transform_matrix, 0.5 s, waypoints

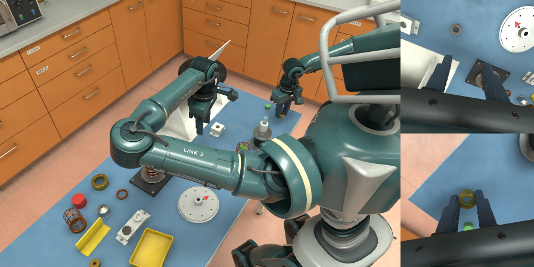R 420 -152 63, 1 0 -100, 0 100 0, 25. L 382 221 201, 1 0 -100, -64 77 -1, 46. Base. Camera -211 545 868, 61 -32 -72, -47 -88 0
right matrix: -1.000 0.002 0.008 0.420 0.002 1.000 -0.004 -0.152 -0.008 -0.004 -1.000 0.063; gripper: 0.025
left matrix: -0.765 -0.643 0.006 0.382 -0.643 0.765 -0.003 0.221 -0.003 -0.006 -1.000 0.201; gripper: 0.046
base: 0.000 0.000 0.000

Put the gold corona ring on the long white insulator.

right matrix: -1.000 0.002 0.006 0.369 0.002 1.000 -0.006 -0.037 -0.006 -0.006 -1.000 0.215; gripper: 0.021
left matrix: -0.765 -0.644 0.007 0.382 -0.644 0.765 -0.001 0.221 -0.005 -0.006 -1.000 0.201
